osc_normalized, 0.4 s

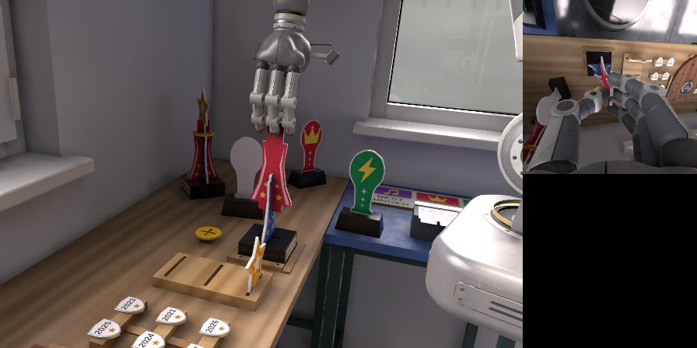R 532 -31 284, -5 19 -98, -31 93 19, 0, tips 0 -13 175, 30 4 176, 0 10 179, -30 7 177. Camera 33 693 473, 56 -77 -32, -80 -60 5

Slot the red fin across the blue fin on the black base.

[-0.003, 0.002, -0.028, 0.000, 0.000, 0.000, 0.99, 0.000, 0.000, 0.000, 0.000, 0.000, 0.000, 0.000, 0.000, 0.000, 0.000, 0.000, 0.000]
